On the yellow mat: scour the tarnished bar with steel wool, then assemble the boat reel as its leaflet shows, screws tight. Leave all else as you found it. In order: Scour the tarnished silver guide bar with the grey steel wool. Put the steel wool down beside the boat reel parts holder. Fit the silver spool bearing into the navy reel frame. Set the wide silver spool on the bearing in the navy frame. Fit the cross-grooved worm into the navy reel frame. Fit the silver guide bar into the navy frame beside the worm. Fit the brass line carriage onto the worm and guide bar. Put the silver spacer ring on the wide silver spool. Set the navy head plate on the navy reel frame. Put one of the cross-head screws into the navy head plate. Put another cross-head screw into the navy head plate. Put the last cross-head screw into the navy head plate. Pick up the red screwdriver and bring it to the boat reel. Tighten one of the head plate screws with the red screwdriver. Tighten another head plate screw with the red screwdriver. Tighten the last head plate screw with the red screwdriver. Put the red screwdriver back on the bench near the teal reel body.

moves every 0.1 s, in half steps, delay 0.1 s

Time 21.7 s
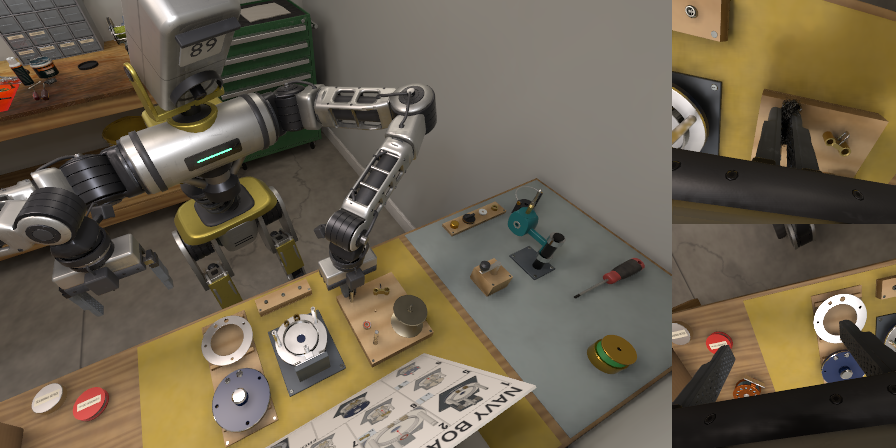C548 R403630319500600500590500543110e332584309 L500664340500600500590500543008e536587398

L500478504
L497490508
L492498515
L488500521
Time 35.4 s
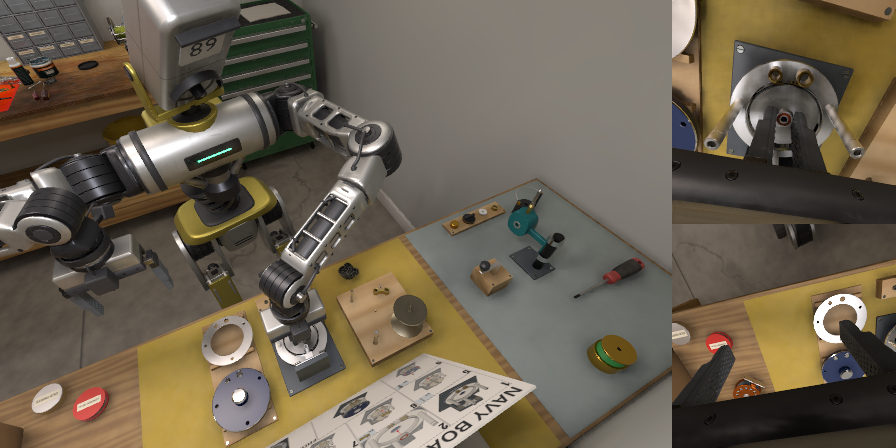C548 R403630319500600500590500543110e332584309 L474667315500600500590500543017e514590371

L500500500500500500510
L500500500500500500509
hold
hold
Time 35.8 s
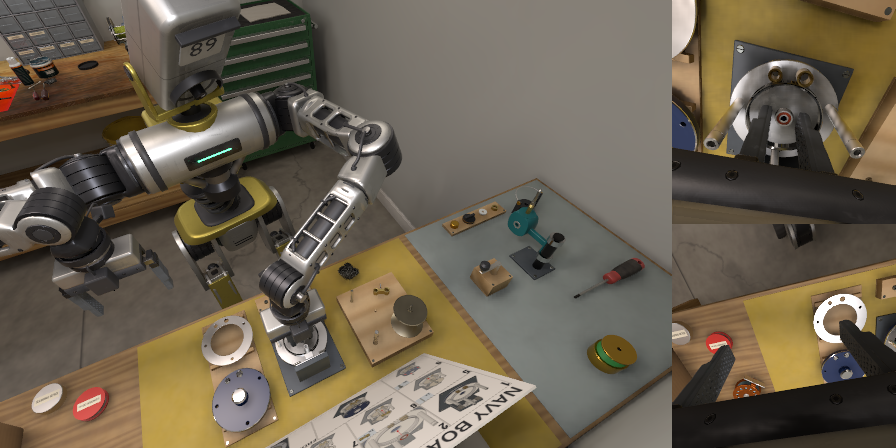C548 R403630319500600500590500543110e332584309 L474667315500600500590500543026e514590371

L500494500
L500484500
L500464500
L502444500
L510428501e505458515
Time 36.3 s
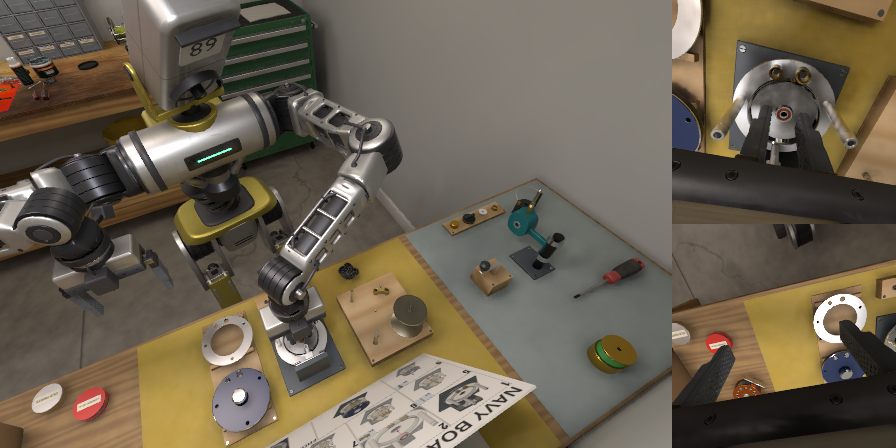C548 R403630319500600500590500543110e332584309 L474664315500600500590500543026e514588371

L522418504
L541426508
L563442510
L581464512
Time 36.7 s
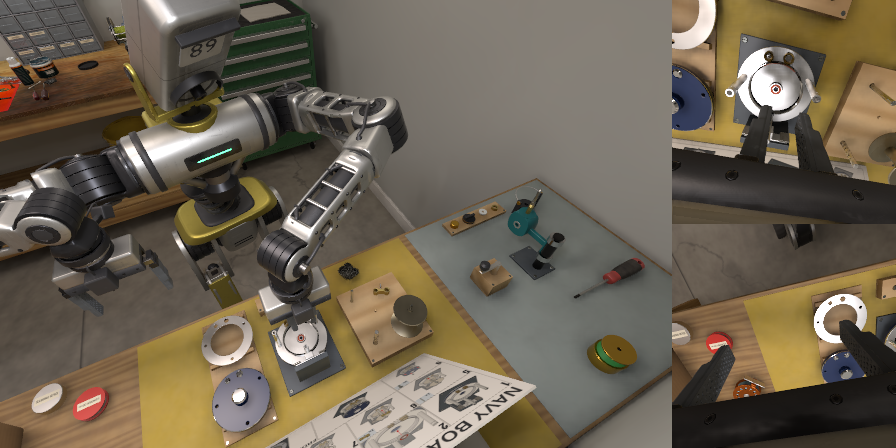C548 R403630319500600500590500543110e332584309 L479648315500600500590500543026e517580376

L593482515
L597492516e536498542
L599496516
L599498514
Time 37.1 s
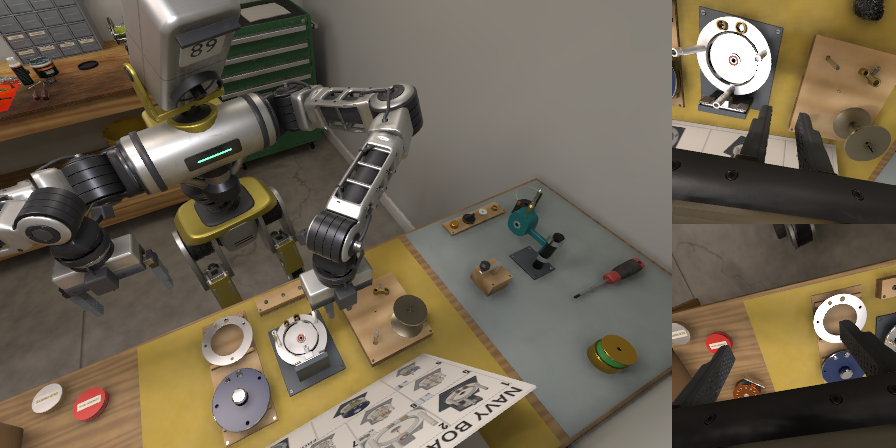C548 R403630319500600500590500543110e332584309 L498643318500600500590500543026e525579385

L599500516
L597502516
L593510515e518508526
L575518514
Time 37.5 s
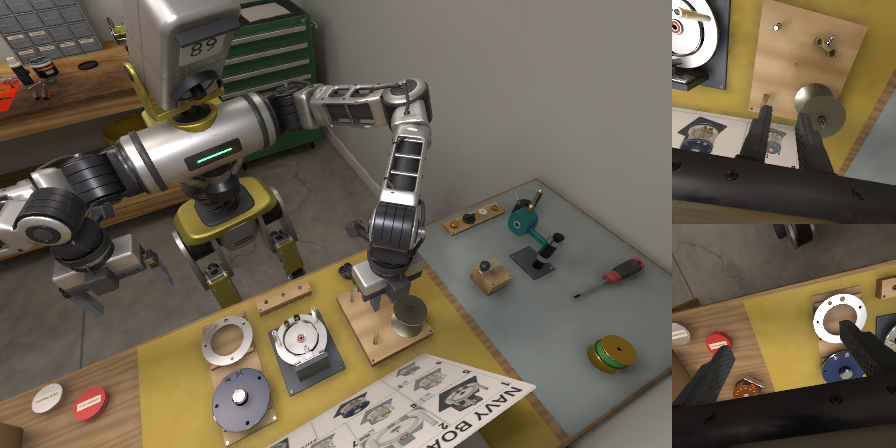C548 R403630319500600500590500543110e332584309 L519642322500600500590500543026e531581393

L552518507
L528516505
L512508501
hold
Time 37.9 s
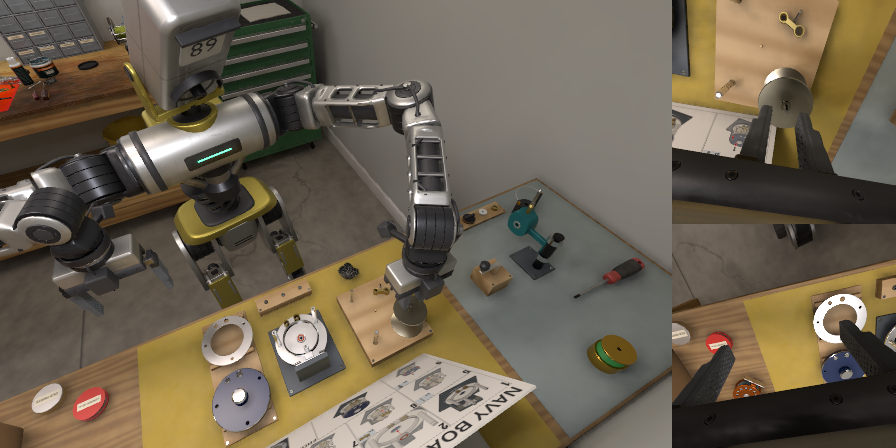C548 R403630319500600500590500543110e332584309 L531646324500600500590500543026e533584395

hold
hold
L498504500
L498508500
L500514498
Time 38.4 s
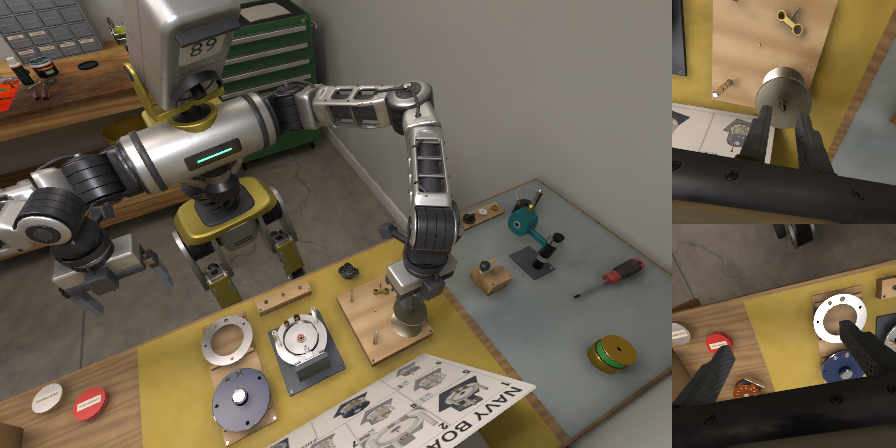C548 R403630319500600500590500543110e332584309 L531647324500600500590500543026e533584395

L500518498
L500520500
L500520500
L500518500
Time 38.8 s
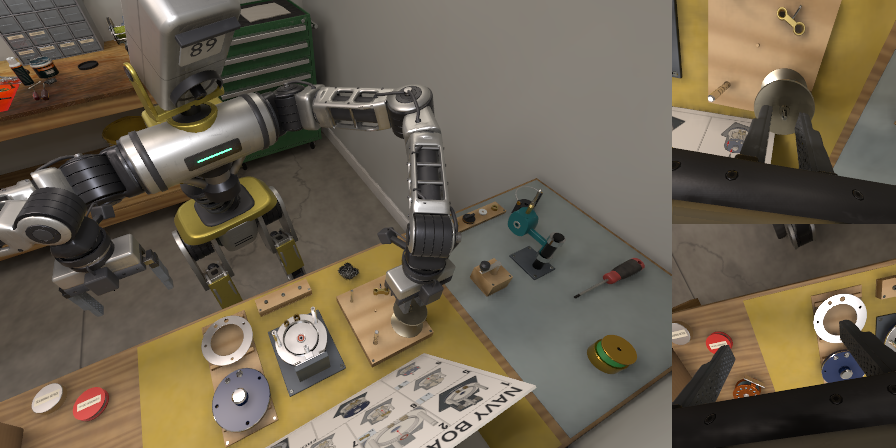C548 R403630319500600500590500543110e332584309 L531650323500600500590500543026e534586395

L500514500
hold
hold
L500500500500500500474
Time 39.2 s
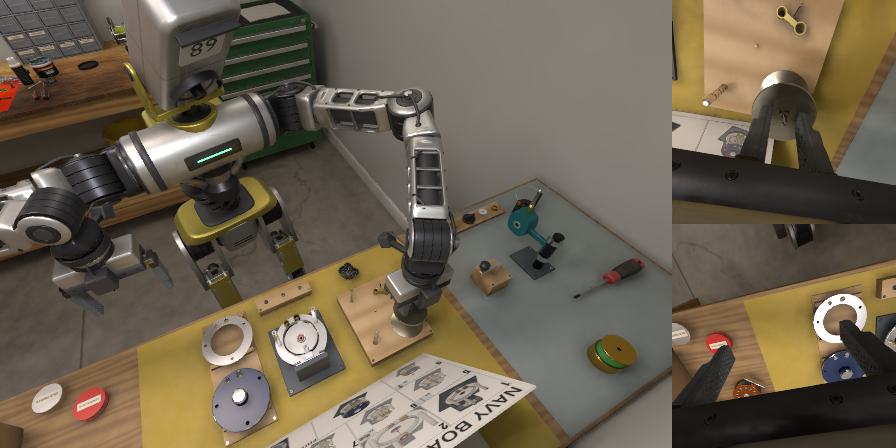C548 R403630319500600500590500543110e332584309 L531653323500600500590500543026e534587395

hold
hold
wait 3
L500488500
L500474500
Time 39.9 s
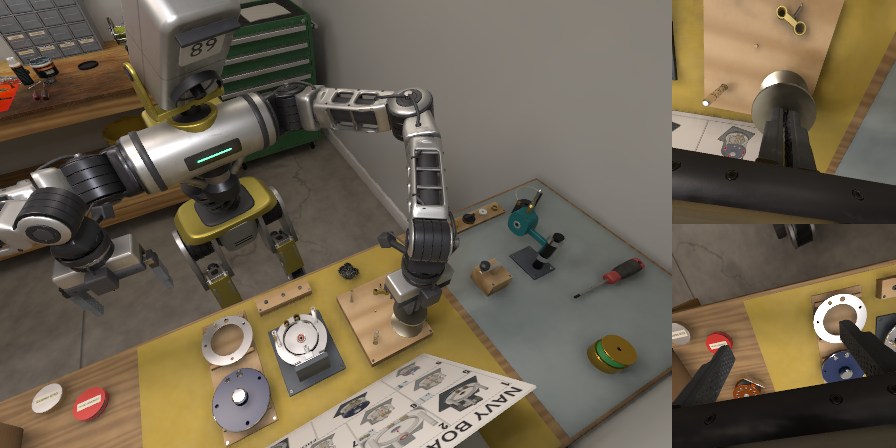C548 R403630319500600500590500543110e332584309 L531653323500600500590500543005e534587395

L496448498
L490428499
L474418495e488458499
L456420494e483454492
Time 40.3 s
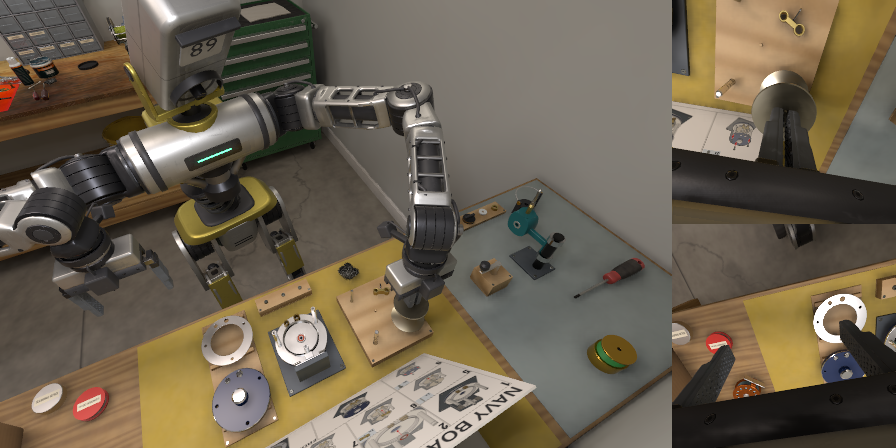C548 R403630319500600500590500543110e332584309 L530643323500600500590500543005e533583395

L435438489
L417460488
L407480485
L403490484
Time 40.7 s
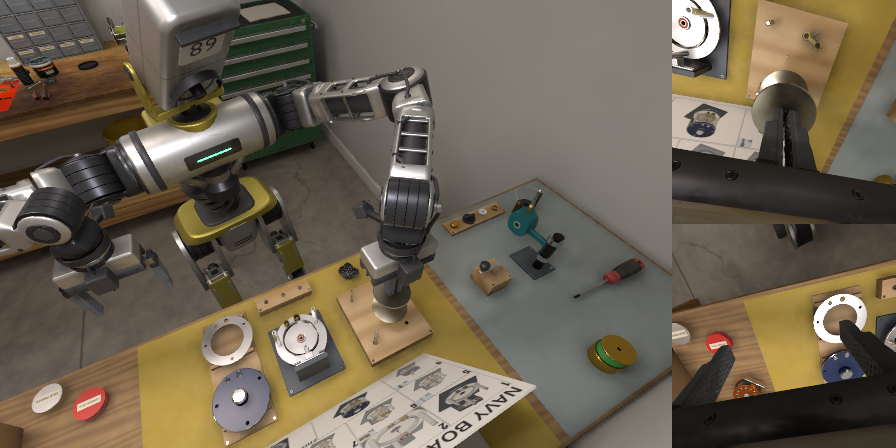C548 R403630319500600500590500543110e332584309 L517630321500600500590500543005e529576393

L401498484e467484465
L399500484e463484464
L399500484e462490460
L401504486e460492460
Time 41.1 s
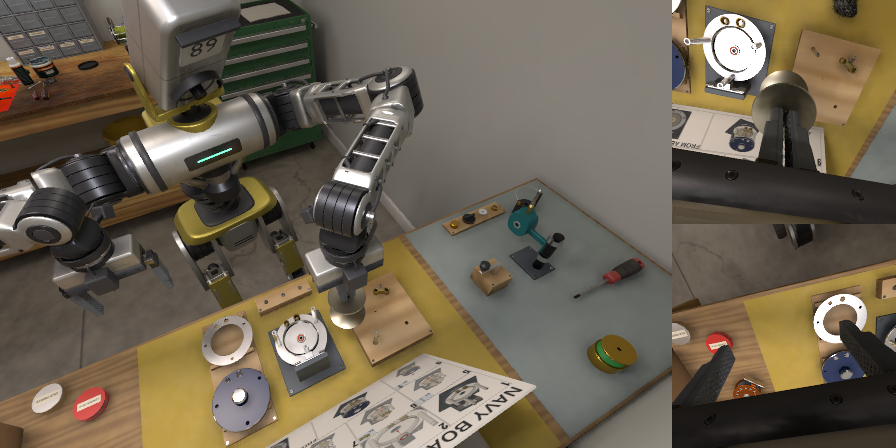C548 R403630319500600500590500543110e332584309 L496629318500600500590500543005e523573385

L411518487
L425534488
L453554491
L478568496
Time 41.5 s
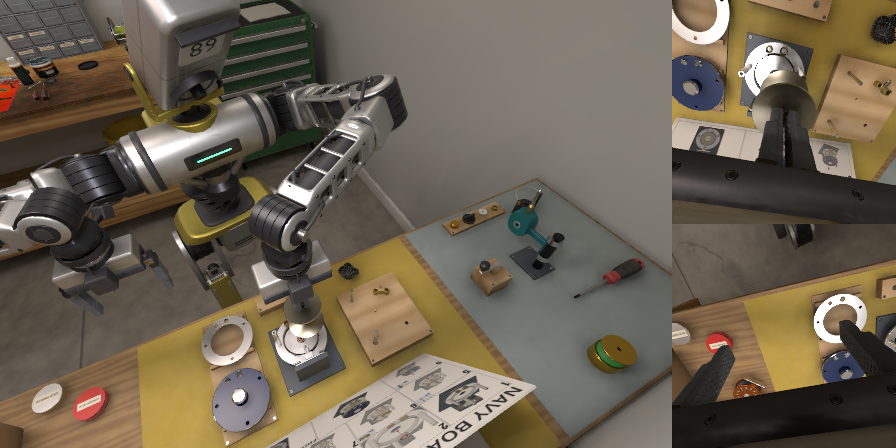C548 R403630319500600500590500543110e332584309 L477633315500600500590500543005e514573377

L494562499
L498542500e501514494
L500520500
hold
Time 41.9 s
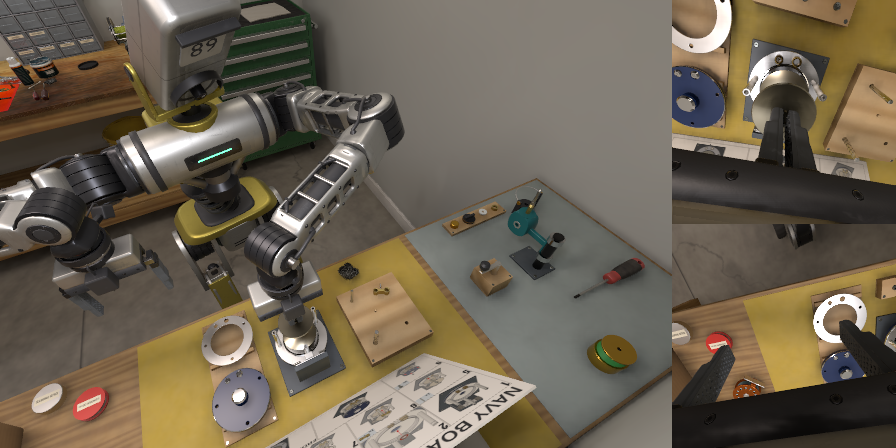C548 R403630319500600500590500543110e332584309 L474645315500600500590500543005e514578374

hold
hold
hold
L500502500
L500506500
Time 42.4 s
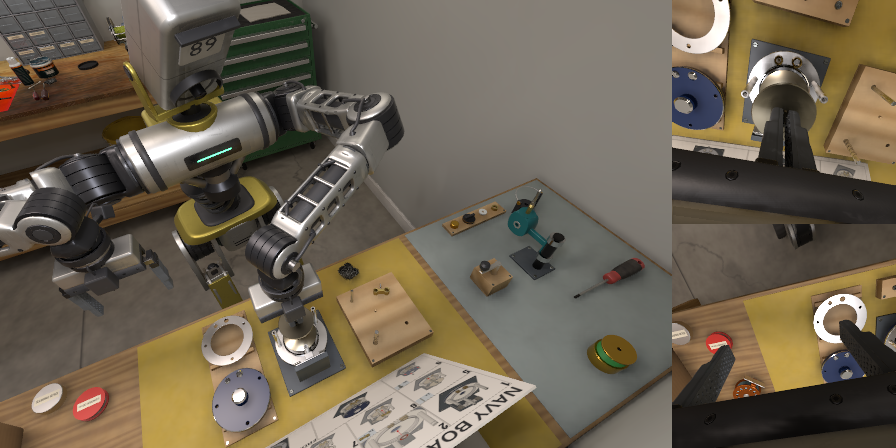C548 R403630319500600500590500543110e332584309 L474646315500600500590500543005e514578374

L500512502
L500516502
L500514502
L500510500
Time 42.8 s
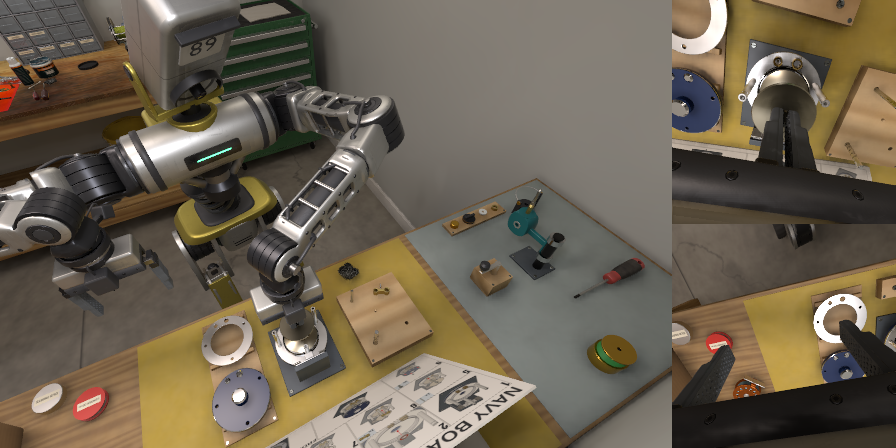C548 R403630319500600500590500543110e332584309 L474649315500600500590500543005e514579373

hold
hold
L498500500
hold
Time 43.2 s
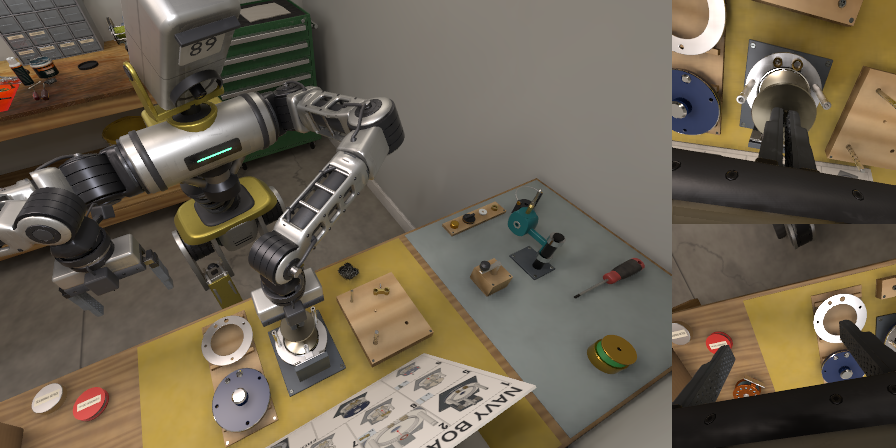C548 R403630319500600500590500543110e332584309 L474650315500600500590500543005e514580373

L500500500500500500515
hold
hold
hold
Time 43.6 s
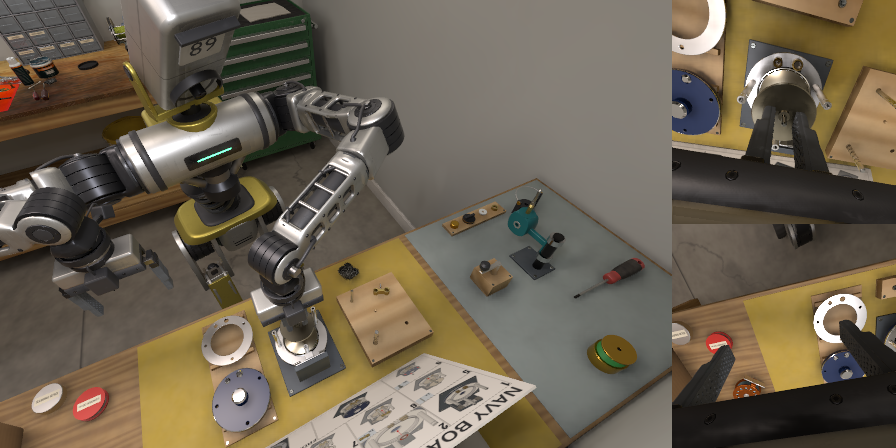C548 R403630319500600500590500543110e332584309 L474650315500600500590500543020e514580373

hold
L500490500
L506478501
L526466499
L553464497
L579476498
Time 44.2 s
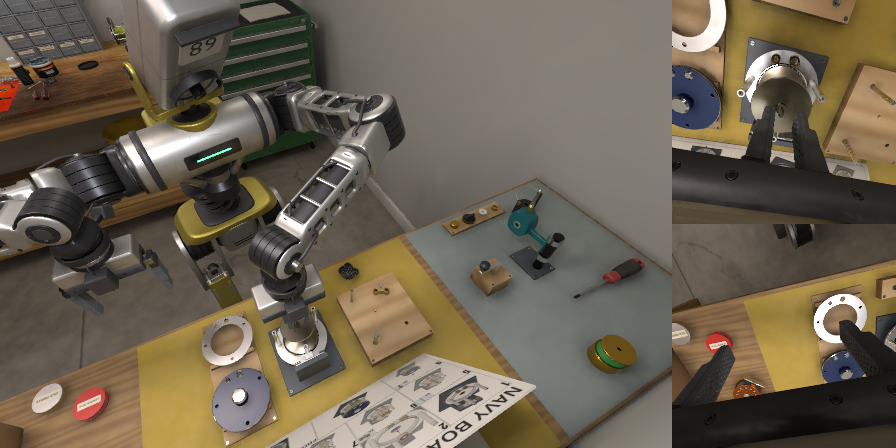C548 R403630319500600500590500543110e332584309 L477646315500600500590500543020e515579375

L595490497e531500531
L603502496
L603510494
L593528497
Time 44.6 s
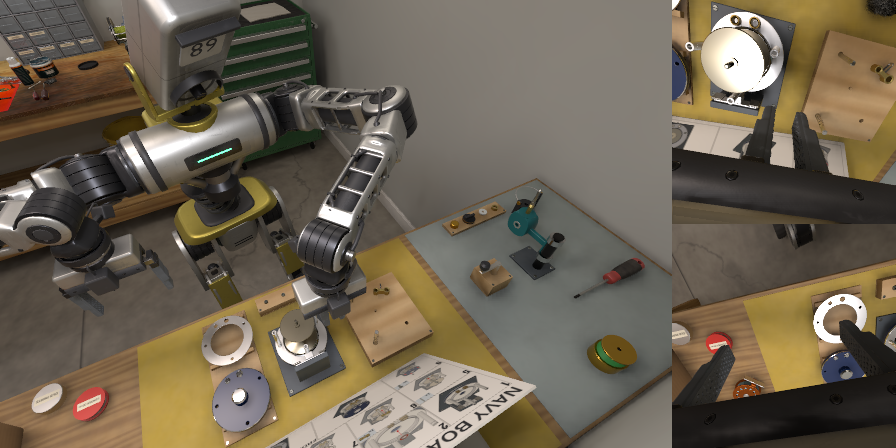C548 R403630319500600500590500543110e332584309 L495642314500600500590500543020e522579381

L579542498
L553544497
L526538499
L508522501
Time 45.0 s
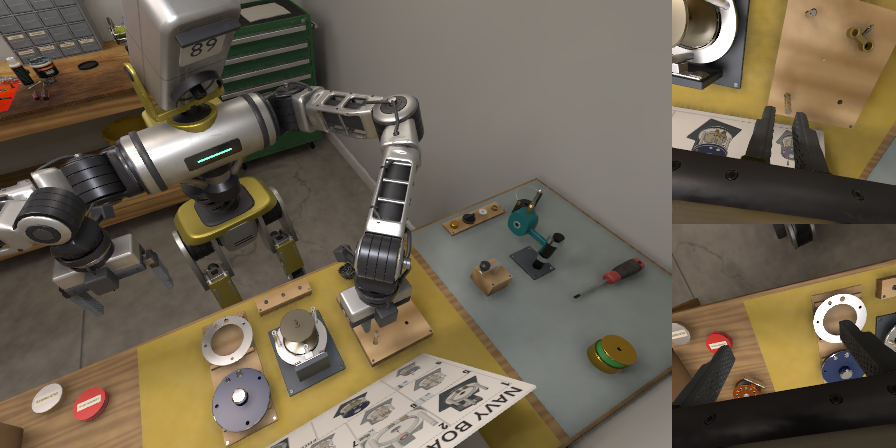C548 R403630319500600500590500543110e332584309 L512650313500600500590500543020e526585383

hold
L500500500
hold
hold
L500502500
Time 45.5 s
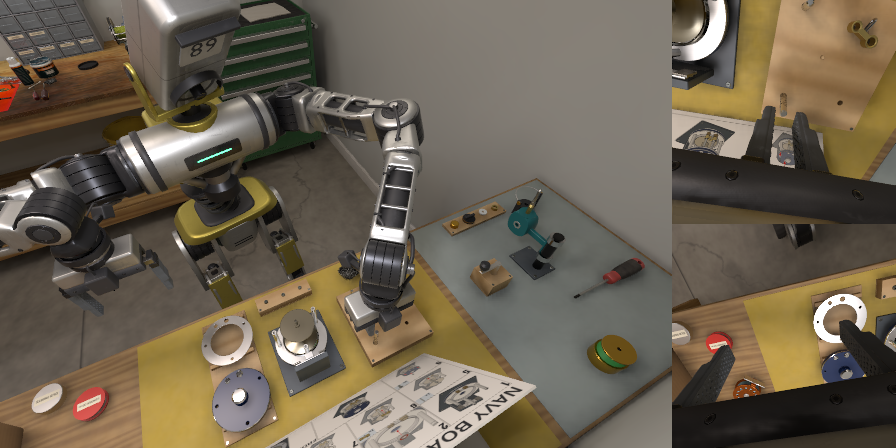C548 R403630319500600500590500543110e332584309 L513653313500600500590500543020e526587383

L500506500
L500514498e498502498
L500520498e496500496
L500522500e498506496
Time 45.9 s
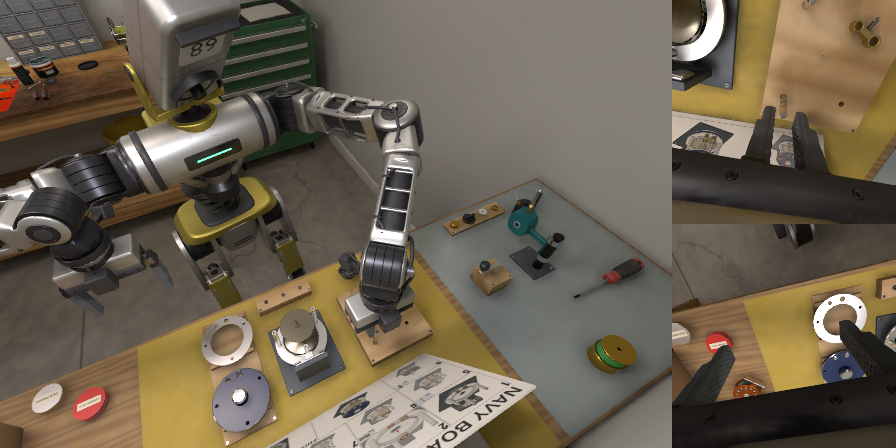C548 R403630319500600500590500543110e332584309 L513655313500600500590500543020e526587383

L500522500
L500518500
L500512500
L500506500
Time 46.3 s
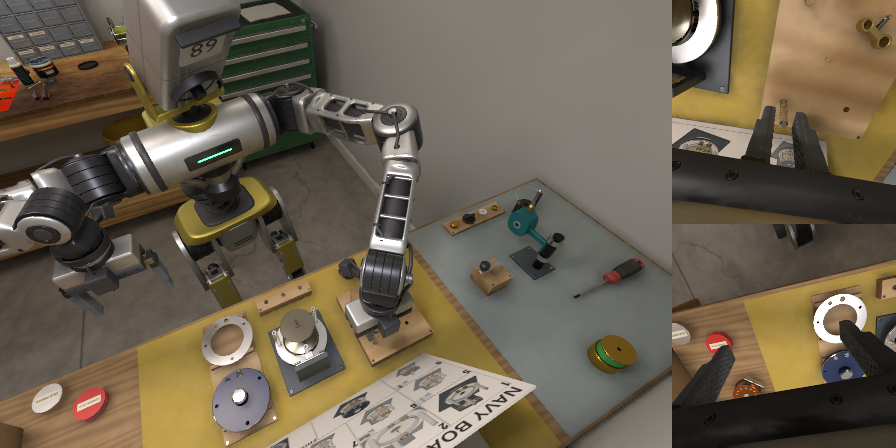C548 R403630319500600500590500543110e332584309 L513659313500600500590500543020e526589382

hold
hold
L500500500500500500480
hold
hold
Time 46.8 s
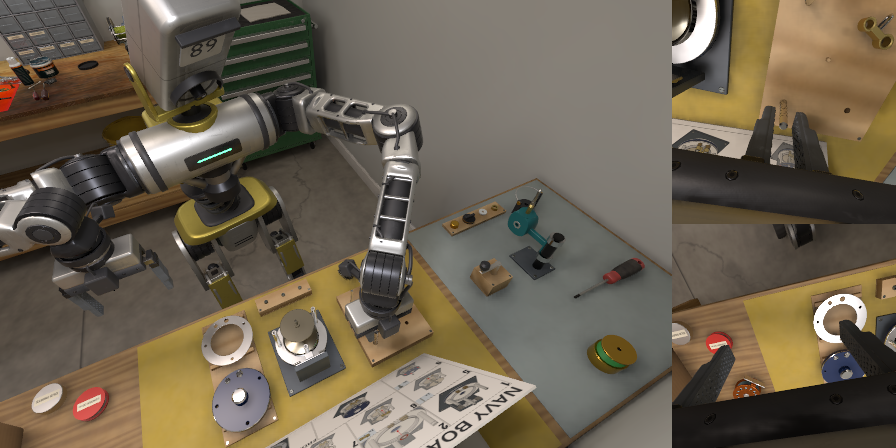C548 R403630319500600500590500543110e332584309 L513659313500600500590500543011e526589382

hold
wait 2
L500490500
L500474500
L498450500
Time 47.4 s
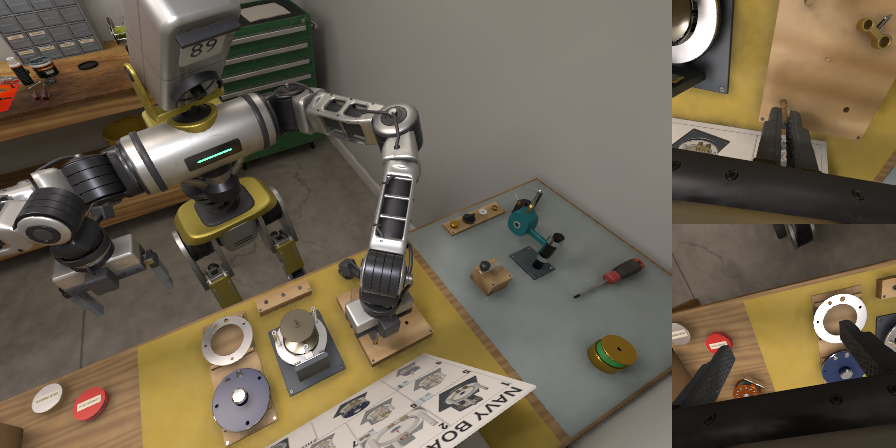C548 R403630319500600500590500543110e332584309 L513658313500600500590500543007e526589382

L494430501
L485414505
L473410509e491450507
L452424515
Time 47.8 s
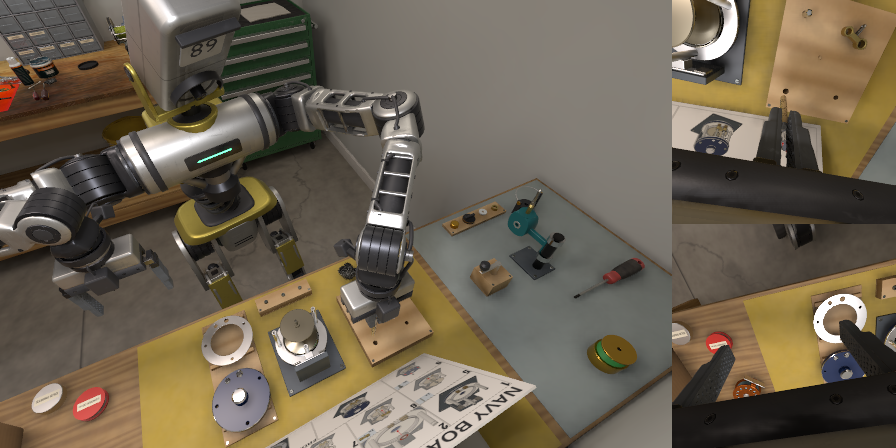C548 R403630319500600500590500543110e332584309 L511643314500600500590500543007e526583384

L432442519
L417466524
L407484527
L403496528e481478490
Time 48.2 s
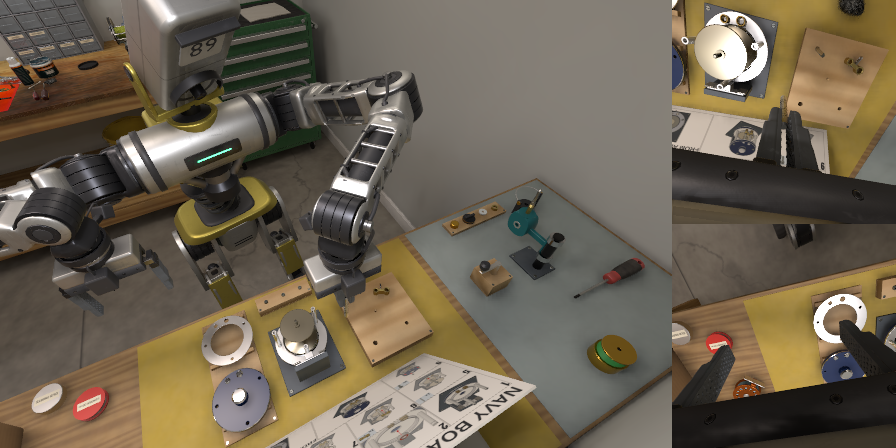C548 R403630319500600500590500543110e332584309 L496632318500600500590500543007e523574385

L403504528e477480486
L411516527e478490482
L423532522e480498480
L448552515e488514479
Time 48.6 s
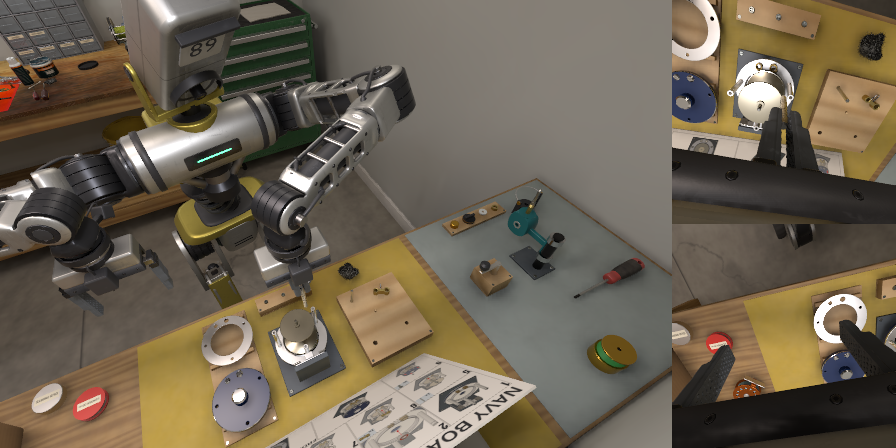C548 R403630319500600500590500543110e332584309 L476634324500600500590500543007e519571382

L473566507e496526481
L492562503
L500542500
L500520500
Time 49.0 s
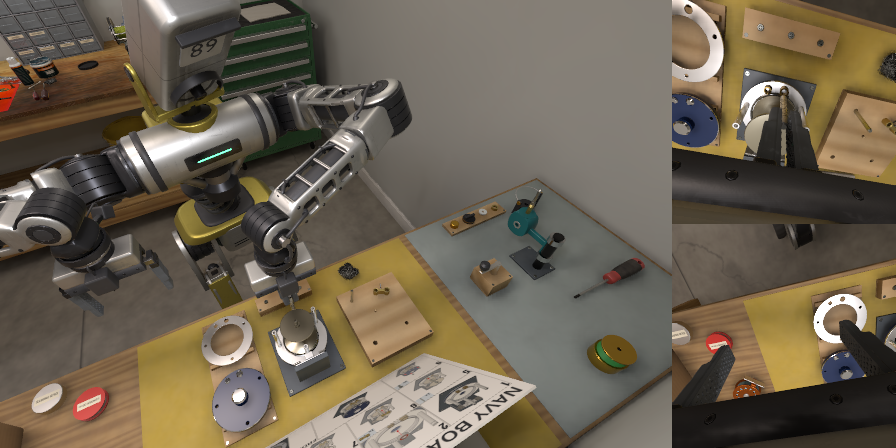C548 R403630319500600500590500543110e332584309 L471646326500600500590500543007e517575379

hold
L500500500
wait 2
L500502500
L500506502
L500510502
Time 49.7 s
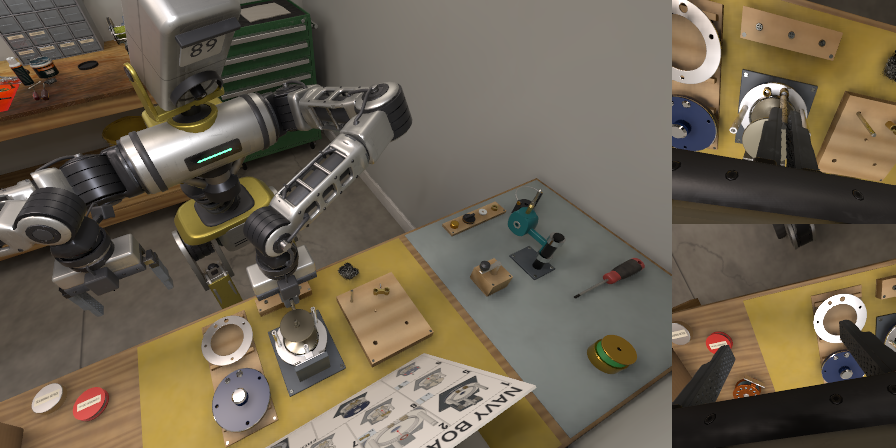C548 R403630319500600500590500543110e332584309 L471648326500600500590500543007e518576378

L502514500500500498500
L502516500
L500516500
L500514500
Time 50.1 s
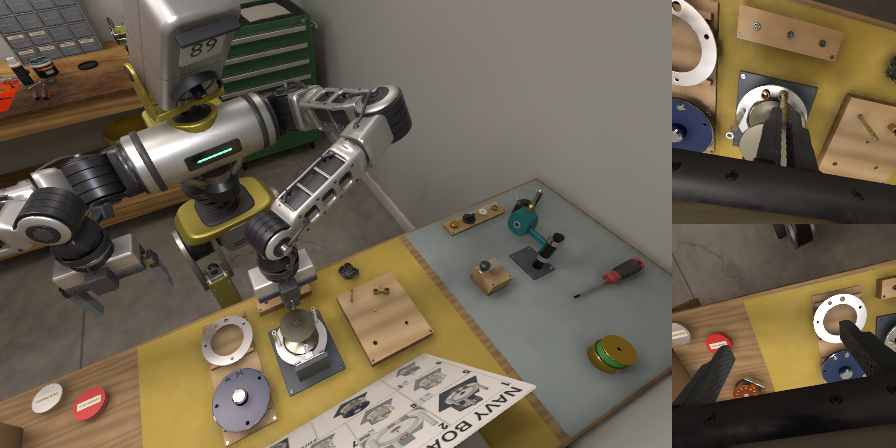C548 R403630319500600500590500543110e332584309 L471651326501600500590499543007e518577378

L500512500
hold
hold
hold
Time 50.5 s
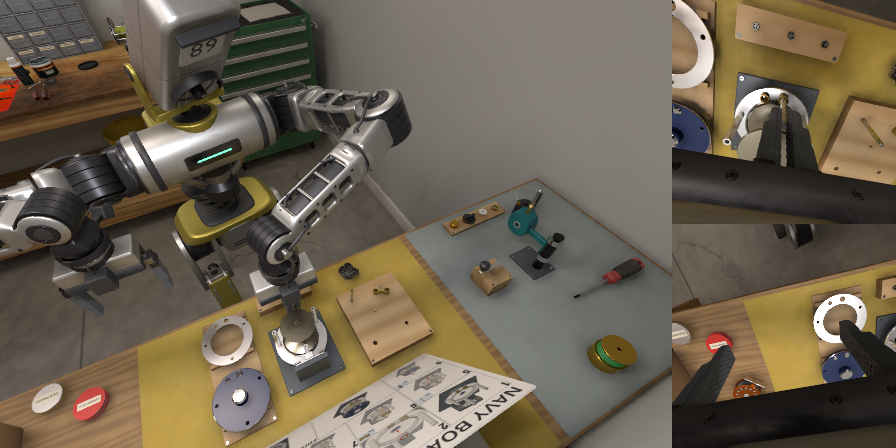C548 R403630319500600500590500543110e332584309 L471653326501600500590499543007e518578377

L500500500500500500511
hold
hold
hold
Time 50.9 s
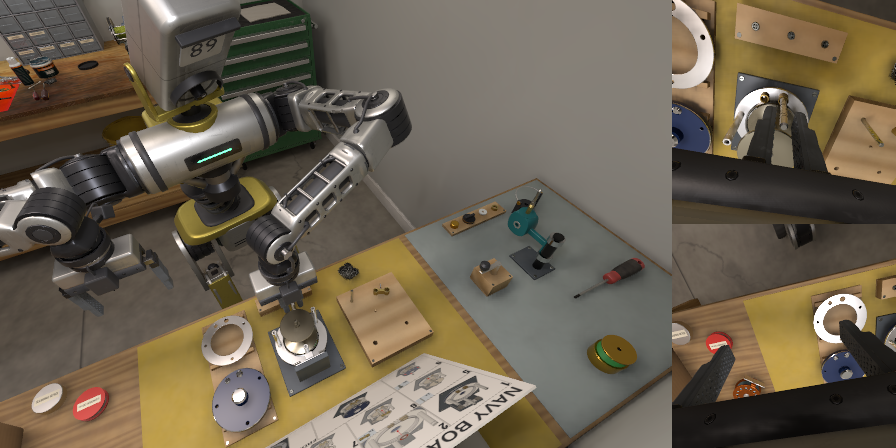C548 R403630319500600500590500543110e332584309 L471653326501600500590499543018e518578377

L500494500
L500486500
L508472503
L521460508502500500500
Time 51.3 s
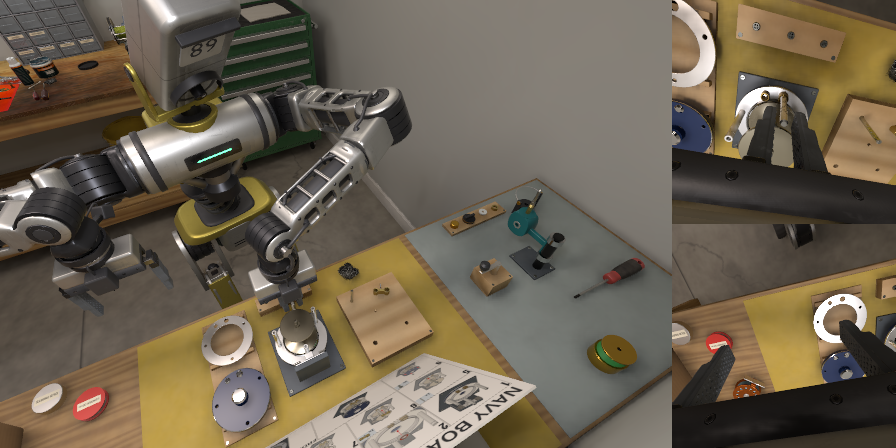C548 R403630319500600500590500543110e332584309 L471651326501600500590499543018e518578377

L543458514504500500500
L566470521506500503500e534486544
L582486528506500503500
L589500531506500501500
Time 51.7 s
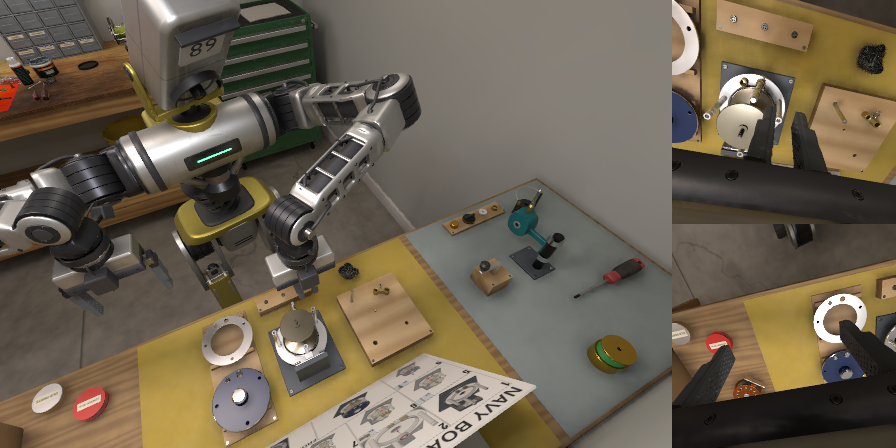C548 R403630319500600500590500543110e332584309 L482644329500600503590499543018e522575384

L583514530506500501500
L574532526506500501500
L554542520
L531540511502500500500
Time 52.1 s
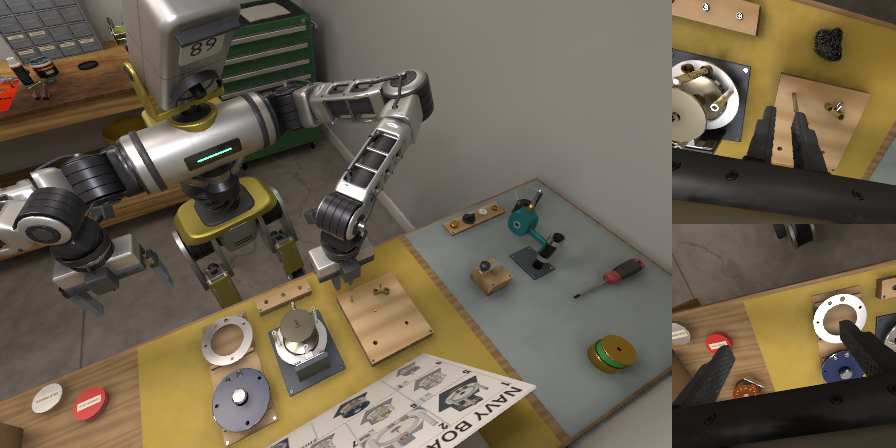C548 R403630319500600500590500543110e332584309 L499648335499600507590498543018e531578394

L514528505502500500500
hold
hold
hold
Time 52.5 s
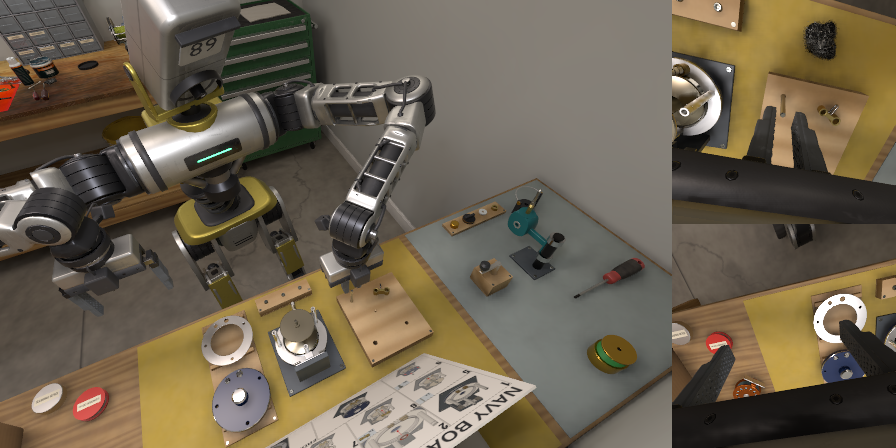C548 R403630319500600500590500543110e332584309 L502653336498600508590498543018e533581396

L500504500
L500508500
L500514500e497500494
L500518500
L500522502
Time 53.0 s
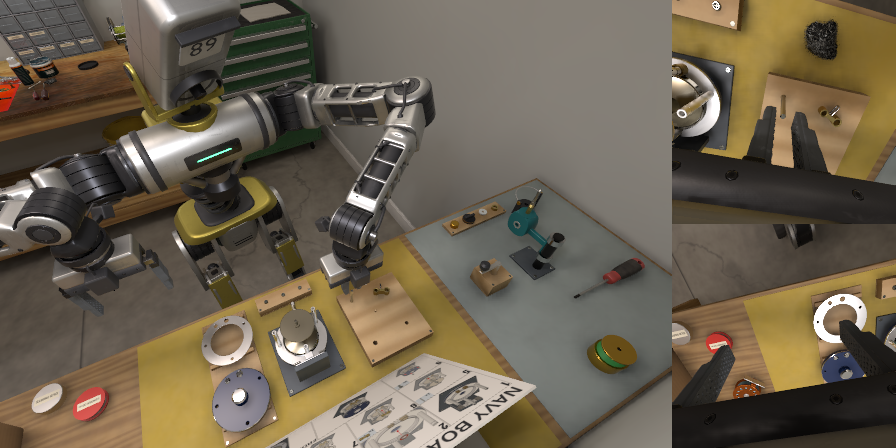C548 R403630319500600500590500543110e332584309 L502654336498600508590498543018e533582395

L500522502
L500518502
L500512500
hold
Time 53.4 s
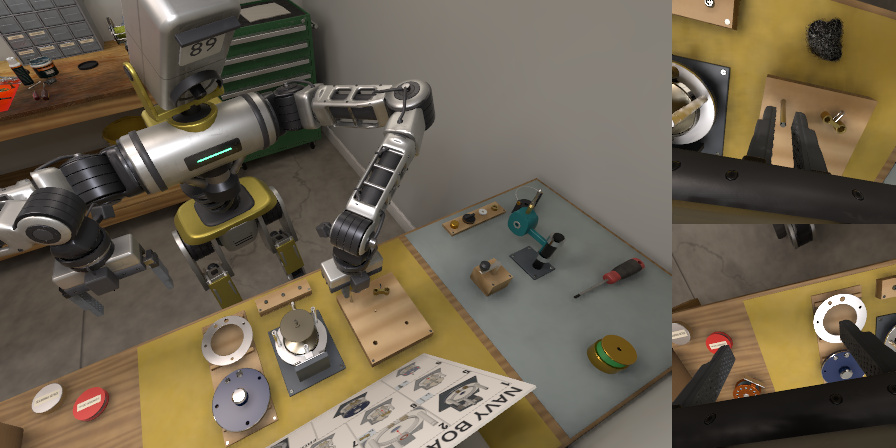C548 R403630319500600500590500543110e332584309 L502659337499600508590498543018e533583395

L500502500
L500500500500500500482
hold
L500500500
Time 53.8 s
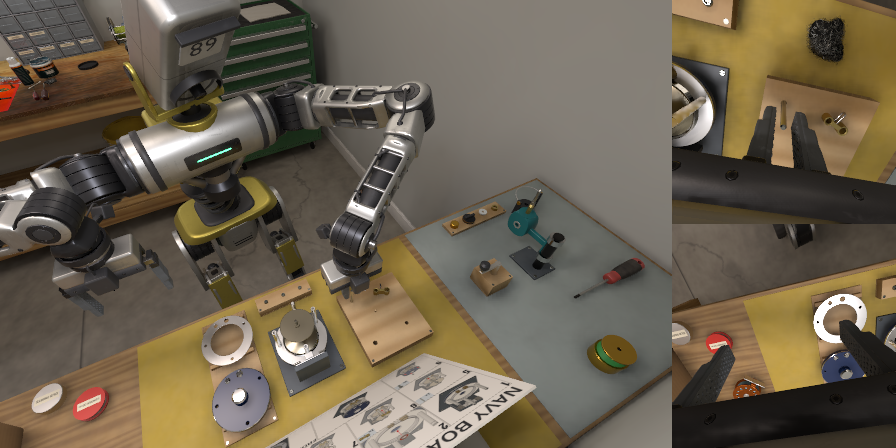C548 R403630319500600500590500543110e332584309 L502659337499600508590498543016e533584394

hold
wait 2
L500492500
L500480498
L498460498
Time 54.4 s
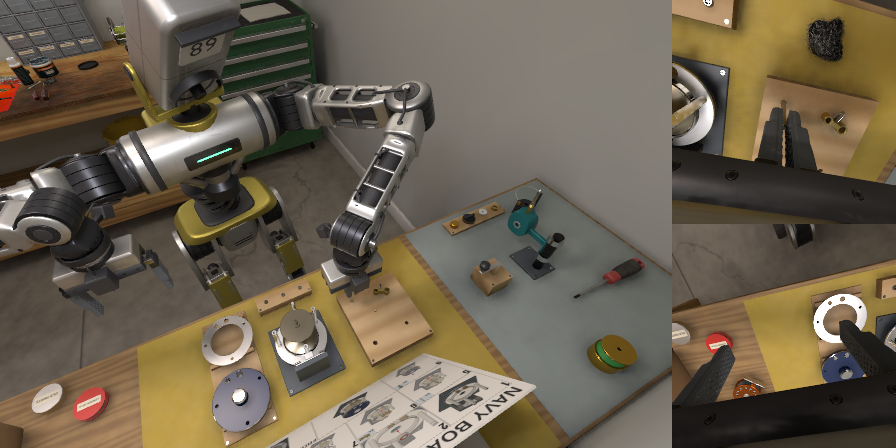C548 R403630319500600500590500543110e332584309 L502658337499600508590498543005e533584395

L498442496
L493422493498500500500e491460507
L485412492496500500500
L467412487
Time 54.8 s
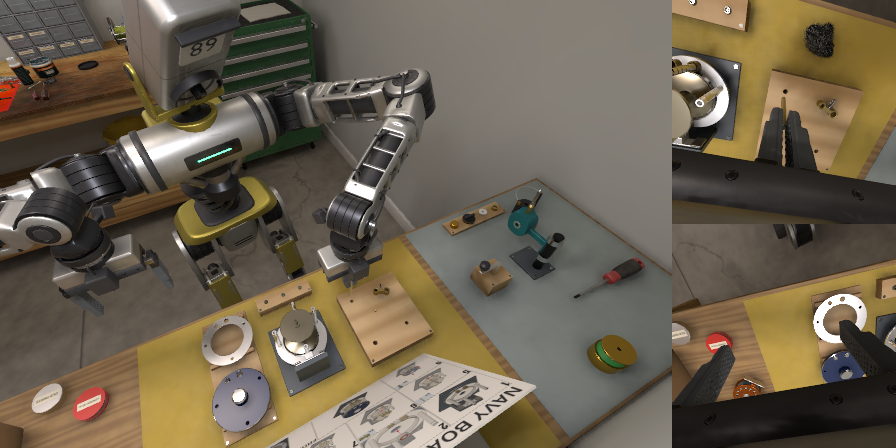C548 R403630319500600500590500543110e332584309 L500645336499600506590499543005e532578396

L450424481496500500500
L430446473
L415470469496500498500e454472453
L405490464496500498500e447478444
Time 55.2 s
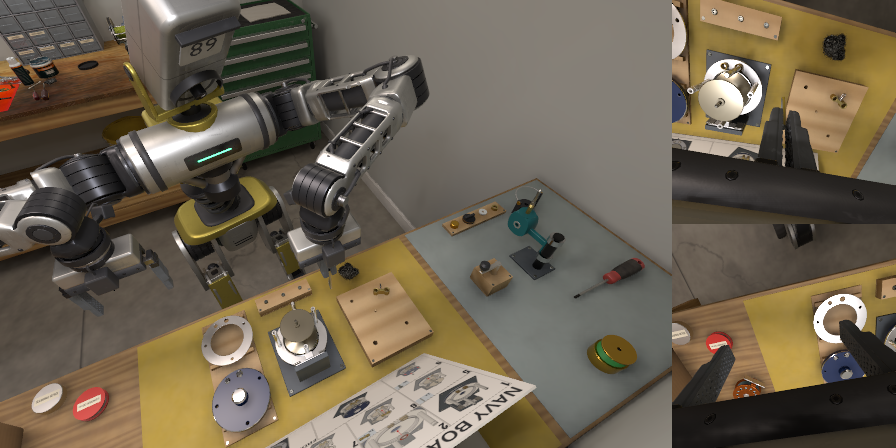C548 R403630319500600500590500543110e332584309 L488630331499600504590499543005e527571392

L405504464494500499500e447490444
L417522470e455504449
L432540475496500502500e462512456
L457560484
